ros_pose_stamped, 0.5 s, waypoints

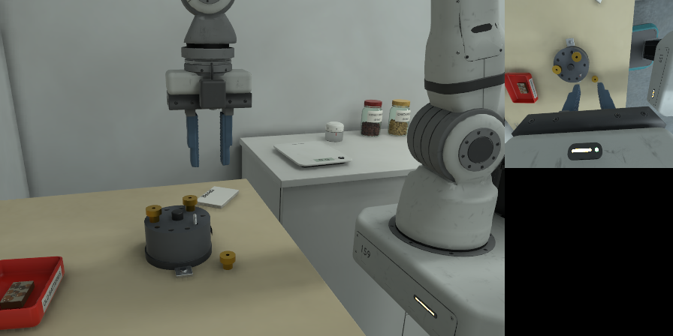R 440 -51 163, 1 0 -100, -100 5 -1, 32. Base. Camera 552 519 343, -28 -90 -32, -96 29 1
pose: {position: {x: 0.4398, y: -0.0514, z: 0.1627}, orientation: {x: -0.688, y: 0.726, z: -0.003, w: 0.001}}
gripper: {position: 0.0325}
base: {forward: 0.0000, left: 0.0000, turn_left: 0.000}

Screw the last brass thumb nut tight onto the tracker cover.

pose: {position: {x: 0.4248, y: -0.0146, z: 0.0806}, orientation: {x: -0.952, y: 0.305, z: -0.003, w: 0.000}}
base: {forward: 0.0001, left: 0.0000, turn_left: 0.000}
